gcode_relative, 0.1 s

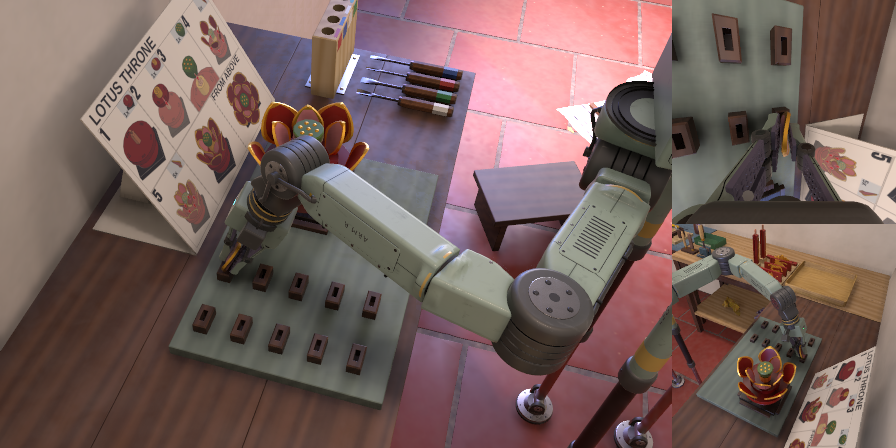R 773 203 77, 40 0 -91, 91 0 40, 11. Base. Camera 486 835 971, 13 -63 -76, -97 -26 5

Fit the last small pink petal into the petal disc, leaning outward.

G91 G1 X0.0 Y0.0 Z0.0 A0.0 B0.0 C0.0 S0.0
